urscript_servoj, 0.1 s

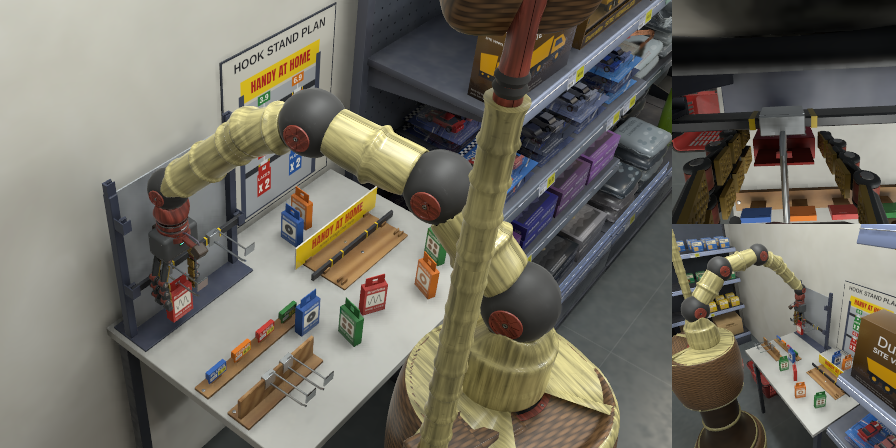R joints -27 45 26 65 0 43 9, 658 324 128, 0 0 -100, 31 -95 0, 71. Torso joints 304. Camera -554 788 1447, 61 -44 -66, -54 -84 6
servoj([-0.4753, 0.7919, 0.4622, 1.1306, 0.0004, 0.7467, 0.1557])
rq_move(118)
set_torso([0.304])

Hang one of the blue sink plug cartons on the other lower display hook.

servoj([-0.4769, 0.7698, 0.4741, 1.1543, 0.0004, 0.7331, 0.1573])
